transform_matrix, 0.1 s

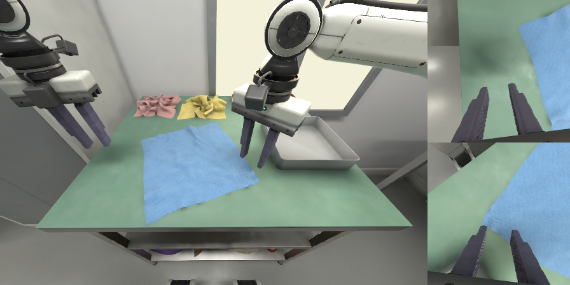R 396 -100 80, 0 0 -100, 67 74 0, 40. L 430 309 103, 0 0 -100, 17 -99 0, 34. Base. Head 0 43. Camera 153 0 356, 73 0 -68, 0 -100 0
right matrix: -0.743 0.669 0.001 0.396 0.669 0.743 0.000 -0.100 -0.001 0.000 -1.000 0.080; gripper: 0.040
left matrix: 0.985 0.172 0.005 0.430 0.172 -0.985 0.001 0.309 0.005 0.000 -1.000 0.103; gripper: 0.034
base: 0.000 0.000 0.000
head: 0.000 0.749

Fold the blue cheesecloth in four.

right matrix: -0.744 0.669 0.002 0.396 0.669 0.744 -0.001 -0.100 -0.002 0.000 -1.000 0.079
left matrix: 0.985 0.172 0.005 0.430 0.172 -0.985 0.000 0.309 0.005 0.000 -1.000 0.103
